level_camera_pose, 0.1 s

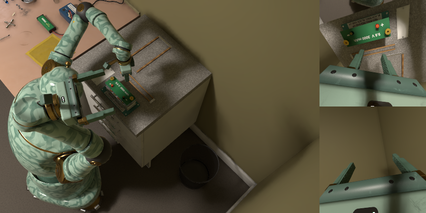R -115 763 424, 95 -10 29, 29 2 -96, 110. L -114 1360 856, 1 100 0, -26 0 96, 50. Base. Camera 1508, 4 89 45, 100 -4 0
R471691356595490529529502404110 L472840464501600500474500596050 B500500500

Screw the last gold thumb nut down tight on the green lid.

L468840477501600501457500590050
